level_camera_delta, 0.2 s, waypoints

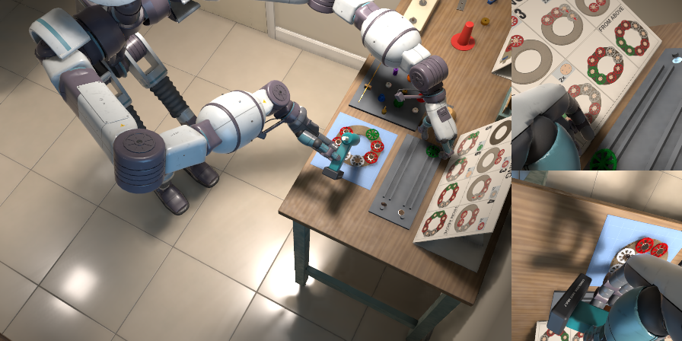R 129 1303 754, 75 12 -65, 22 89 41, 39, tips 25 50 154, 33 97 156, 5 121 154. L 450 1428 845, 1 100 -2, -51 2 86, 37, tips 23 -18 143, 22 -98 145, 8 -55 93. Base. Camera 1476, -7 88 48, 100 8 0

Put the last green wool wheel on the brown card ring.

R500499500500500500485t506523491i497476495m500500500 L507512497500504499501t499500500i500500499m500500500
